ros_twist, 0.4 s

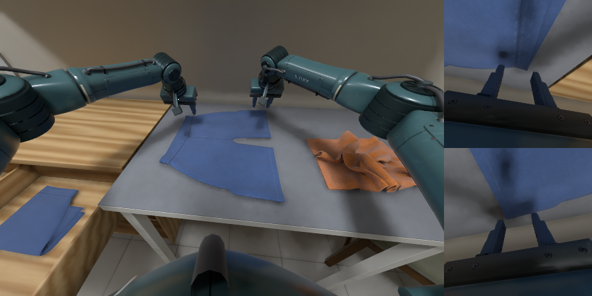R 709 -198 247, 49 -8 -87, 14 99 -1, 46. L 681 105 240, 50 -8 -86, 15 99 0, 47. Base. Head -3 41. Camera 113 -4 538, 75 -4 -66, -5 -100 0

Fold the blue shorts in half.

right_twist: {linear: {x: 0.077, y: -0.002, z: -0.019}, angular: {x: -0.01, y: -0.12, z: -0.03}}
right_gripper: {position: 0.046}
left_twist: {linear: {x: 0.048, y: 0.001, z: -0.019}, angular: {x: 0.00, y: -0.11, z: -0.03}}
left_gripper: {position: 0.047}
cmd_vel: {linear: {x: 0.000, y: 0.000}, angular: {z: 0.000}}
head: {pan: 0.00, tilt: 0.00}
